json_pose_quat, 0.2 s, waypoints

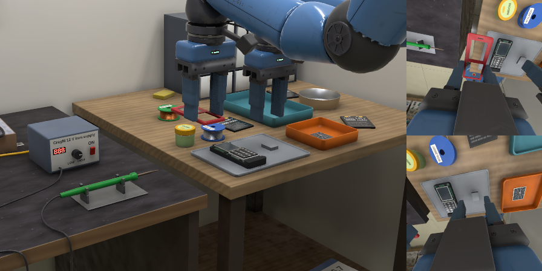R 540 -75 76, 1 0 -100, -26 -97 -1, 44. L 568 91 112, 1 1 -100, -26 -97 -1, 46. Base. Camera -62 927 439, 57 -75 -34, -79 -61 2
{"right": {"position": [0.540, -0.075, 0.076], "rotation": [0.002, -0.992, 0.130, -0.004], "gripper": 0.044}, "left": {"position": [0.568, 0.091, 0.112], "rotation": [0.006, -0.991, 0.131, -0.003], "gripper": 0.046}, "base": [0.000, 0.000, 0.000]}

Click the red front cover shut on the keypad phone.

{"right": {"position": [0.525, -0.103, 0.078], "rotation": [0.000, -0.992, 0.129, -0.002]}, "left": {"position": [0.550, 0.044, 0.107], "rotation": [0.003, -0.991, 0.131, -0.002], "gripper": 0.035}}
